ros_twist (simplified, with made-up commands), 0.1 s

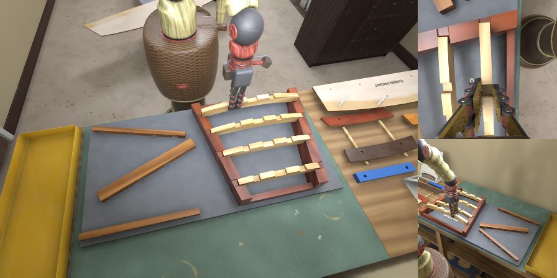R 459 209 115, -1 0 -100, -98 -18 1, 17. Base. Camera 942 99 684, -51 2 -86, 4 100 1

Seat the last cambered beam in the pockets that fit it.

twist: {linear: {x: -0.002, y: 0.002, z: -0.022}, angular: {x: 0.00, y: 0.00, z: 0.00}}
gripper: {position: 0.008}
cmd_vel: {linear: {x: 0.000, y: 0.000}, angular: {z: 0.00}}
